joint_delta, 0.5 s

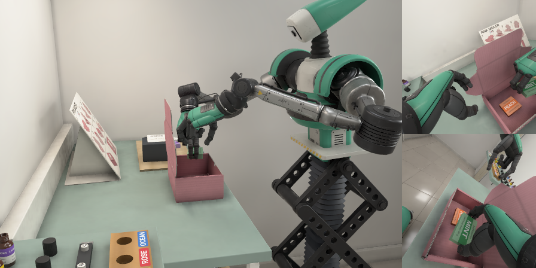R joints 59 28 -51 97 76 -77 -26, 478 3 973, 0 0 -100, 18 98 0, 70, tips 15 4 124, 24 89 125, 6 89 125, -10 42 56, -22 42 51. L joints 50 73 -36 119 77 -56 38, 502 212 1074, 8 -37 -92, -98 16 -15, 44, tips 14 -18 124, 24 -76 125, 6 -76 125, -10 -40 67, -21 -39 60. Torso joints 286. Base. Camera 685 1295 1377, -17 -95 -25, -98 18 -1

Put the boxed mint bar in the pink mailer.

R506367444342494532368485t501511500i499494500m500493499r500500500l501499501 L501499500501499499501501t500500500i500500500m500500500r500500500l500500500 B500500500
